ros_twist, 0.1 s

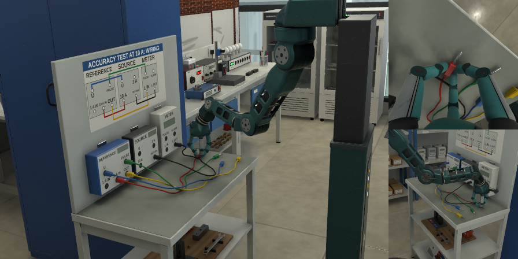R 546 -238 815, 1 0 -100, -100 1 -1, 12, tips 0 -21 153, 10 6 150, -10 6 149. Base. Camera -275 1485 1535, 42 -86 -30, -90 -43 -5

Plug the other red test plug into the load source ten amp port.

twist: {linear: {x: -0.035, y: -0.044, z: 0.000}, angular: {x: 0.00, y: -0.01, z: 0.09}}
gripper: {position: 0.000}
thumb: {thumb_x: 0.000, thumb_y: 0.000, thumb_z: 0.000}
index: {index_x: 0.013, index_y: 0.002, index_z: 0.001}
middle: {middle_x: -0.012, middle_y: 0.001, middle_z: 0.001}
cmd_vel: {linear: {x: 0.000, y: 0.000}, angular: {z: 0.00}}
